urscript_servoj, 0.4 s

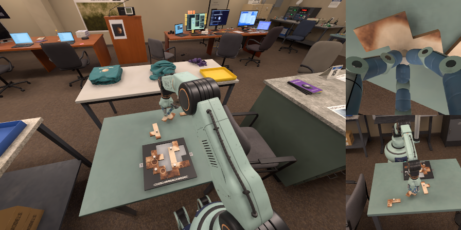R joints 0 45 64 0 63 -87, 619 2 73, 0 1 -100, 6 100 1, 7, tips 0 -10 146, 11 6 146, -10 5 146. Torso joints 253. Base. Camera 50 180 663, 65 -26 -71, -37 -93 0
servoj([-0.0001, 0.7779, 1.1084, 0.0073, 1.0942, -1.5142])
rq_move(243)
set_thumb([0.000, -0.010, 0.146])
set_index([0.011, 0.006, 0.146])
set_middle([-0.010, 0.005, 0.146])
set_torso([0.253])
set_base([0.000, 0.000, 0.0000])

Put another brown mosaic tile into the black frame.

servoj([-0.0213, 0.5358, 1.5118, -0.0071, 0.9271, -1.6770])
rq_move(255)
set_thumb([0.000, 0.006, 0.136])
set_index([-0.009, -0.005, 0.132])
set_middle([0.011, -0.005, 0.132])
